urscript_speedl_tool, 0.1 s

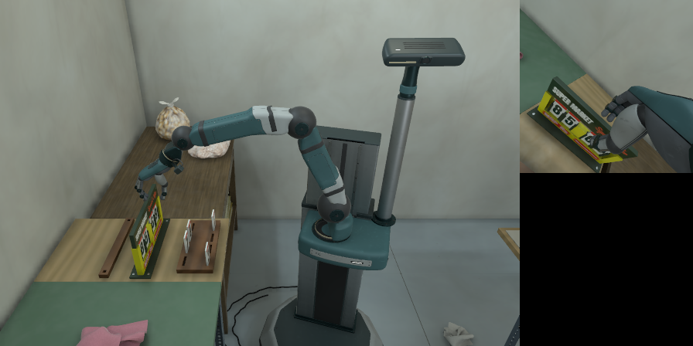R -358 733 1063, -3 100 0, -100 -3 -2, 40, tips 15 19 124, 21 74 125, 4 74 125. Base. Camera 1803, -1 52 85, 100 1 0

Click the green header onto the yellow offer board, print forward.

speedl(in_tool([0.011, -0.173, -0.038, 0.00, 0.00, 0.00]), a=5)
rq_move(148)
set_thumb([0.000, 0.000, 0.000])
set_index([0.000, 0.000, 0.000])
set_middle([0.000, 0.000, 0.000])
set_base([0.000, 0.000, 0.00])
